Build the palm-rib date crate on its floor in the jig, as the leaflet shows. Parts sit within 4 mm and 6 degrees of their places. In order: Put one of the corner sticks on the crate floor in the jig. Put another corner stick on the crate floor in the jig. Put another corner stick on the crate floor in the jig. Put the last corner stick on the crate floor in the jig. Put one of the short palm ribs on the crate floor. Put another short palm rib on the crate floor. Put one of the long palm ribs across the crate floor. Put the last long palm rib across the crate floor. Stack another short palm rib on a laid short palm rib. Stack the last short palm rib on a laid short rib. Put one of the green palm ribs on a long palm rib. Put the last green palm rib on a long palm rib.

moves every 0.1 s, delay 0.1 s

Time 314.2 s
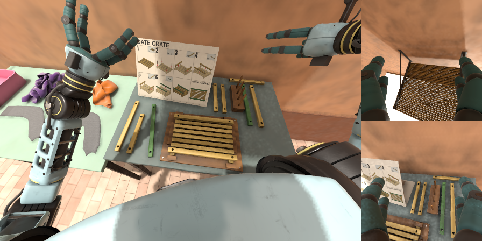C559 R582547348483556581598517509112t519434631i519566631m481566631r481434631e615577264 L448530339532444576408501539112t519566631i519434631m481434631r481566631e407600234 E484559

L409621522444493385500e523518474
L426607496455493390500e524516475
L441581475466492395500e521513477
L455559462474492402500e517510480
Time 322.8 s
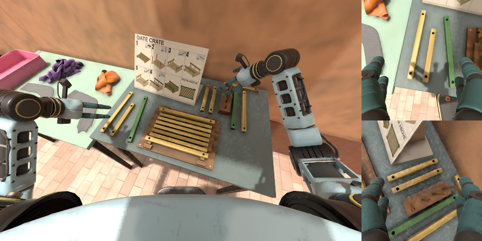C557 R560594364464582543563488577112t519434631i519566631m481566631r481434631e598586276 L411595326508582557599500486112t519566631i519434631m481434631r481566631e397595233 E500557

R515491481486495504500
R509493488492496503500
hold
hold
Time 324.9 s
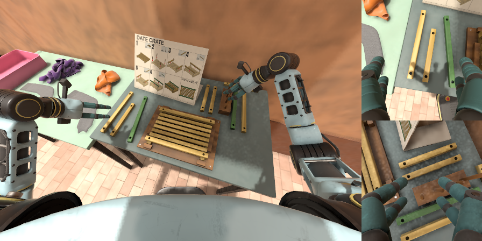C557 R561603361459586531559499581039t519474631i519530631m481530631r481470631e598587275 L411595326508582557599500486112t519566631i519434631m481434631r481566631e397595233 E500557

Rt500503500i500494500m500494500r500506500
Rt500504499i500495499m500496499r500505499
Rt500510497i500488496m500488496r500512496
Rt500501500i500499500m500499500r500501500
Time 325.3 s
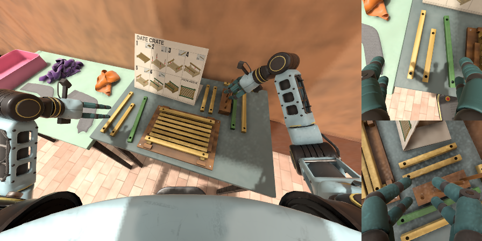C557 R561603361459586531559499581025t519480630i519521630m481521630r481479631e598587275 L411595326508582557599500486112t519566631i519434631m481434631r481566631e397595233 E500557

Rt500497501
hold
hold
hold
hold
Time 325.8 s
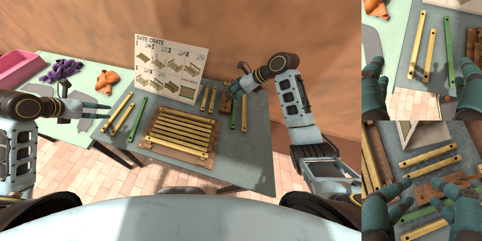C557 R561603361459586531559499581029t519477631i519522631m481522631r481478631e598587275 L411595326508582557599500486112t519566631i519434631m481434631r481566631e397595233 E500557

R501499498
hold
hold
R500499499
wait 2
R499509501
R498518502
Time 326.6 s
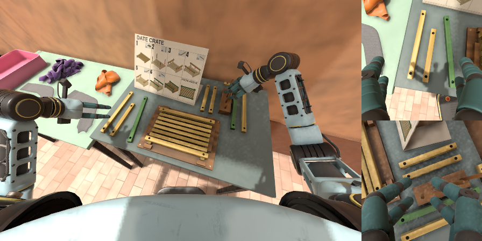C557 R561603361459586531559499581029t519477631i519522631m481522631r481478631e598587275 L411595326508582557599500486112t519566631i519434631m481434631r481566631e397595233 E500557

R498525502
R498524501
R499517499
hold
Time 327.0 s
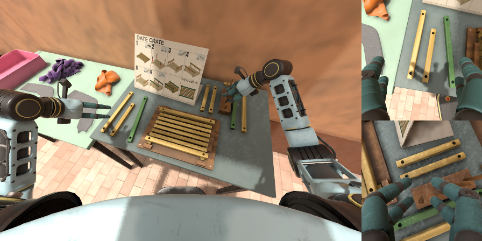C557 R561610362459586531559500581029t519477631i519522631m481522631r481478631e597589274 L411595326508582557599500486112t519566631i519434631m481434631r481566631e397595233 E500557

R500503499500500500500
Rt500505500i500495500m500495500r500506500
hold
Rt500505500i500495500m500495500
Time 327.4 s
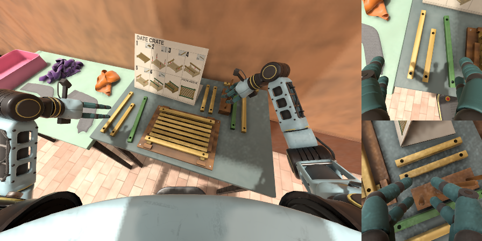C557 R561611362459586531559500581022t519481631i519519631m481520631r481481631e597589274 L411595326508582557599500486112t519566631i519434631m481434631r481566631e397595233 E500557

Rt500505500i500495500m500495500r500506500
Rt500505500i500495500m500495500r500506500
Rt500505500i500495500m500495500r500506500
Rt500505500i500495500m500495500r500506500
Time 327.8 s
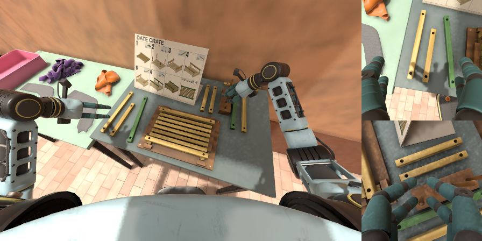C557 R561611362459586531559500581011t519487631i519514631m481514631r481488631e597589274 L411595326508582557599500486112t519566631i519434631m481434631r481566631e397595233 E500557

Rt500505500i500495500m500495500r500506500
Rt500505500i500495500m500499500r500501500
Rt500505500i500495500r500500499
Rt500505500i500495500
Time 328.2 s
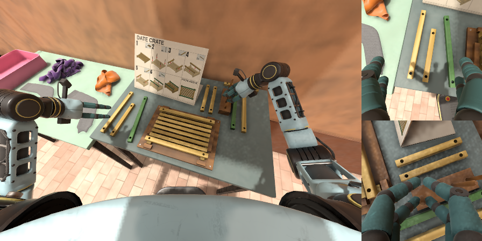C557 R561611362459586531559500581000t519493631i519508631m481513632r481489632e597589274 L411595326508582557599500486112t519566631i519434631m481434631r481566631e397595233 E500557

Rt500502498i500496498m500493497r500508497
Rt500504497i500492496m500488496r500513496
Rt500505497i500491495m500488495r500513495
Rt500505498
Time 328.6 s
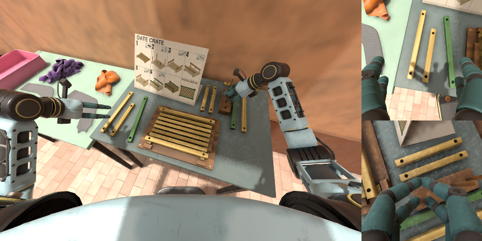C557 R561611362459586531559500581000t519494630i519506630m481512631r481491631e597589274 L411595326508582557599500486112t519566631i519434631m481434631r481566631e397595233 E500557

Ri500493496m500488495
hold
R501491499
R500476499
R494462496t500504498
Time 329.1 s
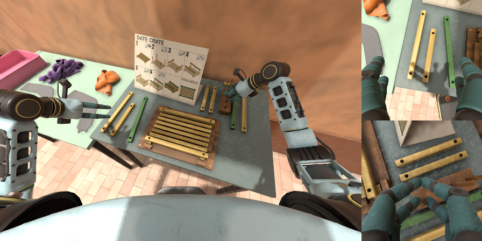C557 R561609362459586531559500581000t519494630i519506630m481512631r481491631e597588274 L411595326508582557599500486112t519566631i519434631m481434631r481566631e397595233 E500557

R483455491
R467461484500499500500
R452475476
R441488471500498500500
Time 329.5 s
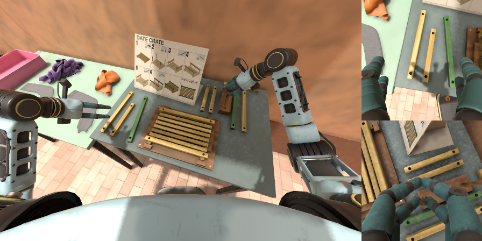C557 R552597358459586531559499581000t519494630i519506630m481512631r481491631e595587277 L411595326508582557599500486112t519566631i519434631m481434631r481566631e397595233 E500557

R436496468500498500500
R434499467500498500500
R434500467500498500500
R434500466
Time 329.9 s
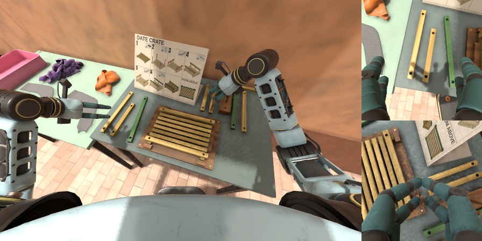C557 R531596348459586530558498582000t519494630i519506630m481512631r481491631e589591278 L411595326508582557599500486112t519566631i519434631m481434631r481566631e397595233 E500557

R434499466500498500500
R434499466500498501500
R434499467500498501500
R434499467500498501500e464503510
